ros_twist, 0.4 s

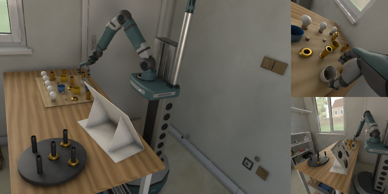R 366 -435 100, 0 0 -100, 55 -83 0, 71, tips 15 4 124, 21 89 125, 4 89 125. Base. Camera 869 1206 796, -51 -74 -44, -85 50 14

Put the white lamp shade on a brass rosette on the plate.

twist: {linear: {x: 0.003, y: 0.002, z: -0.102}, angular: {x: 0.00, y: 0.00, z: 0.00}}
gripper: {position: 0.071}
thumb: {thumb_x: 0.000, thumb_y: 0.000, thumb_z: 0.000}
index: {index_x: 0.000, index_y: 0.000, index_z: 0.000}
middle: {middle_x: 0.000, middle_y: 0.000, middle_z: 0.000}
cmd_vel: {linear: {x: 0.000, y: 0.000}, angular: {z: 0.000}}
